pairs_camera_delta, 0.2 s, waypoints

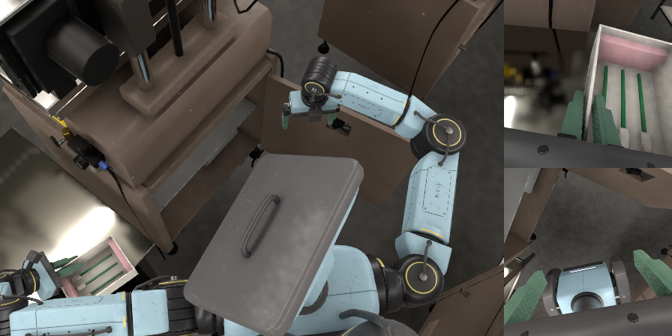R 147 -122 1345, -3 40 91, 99 -10 7, 110. L -478 258 1384, 62 -19 76, 61 73 -31, 12. Camera 1995, 3 -40 -91

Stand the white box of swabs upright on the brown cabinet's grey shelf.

L: rotation rx=-0.1 ry=-0.1 rz=+0.0 grip=-3
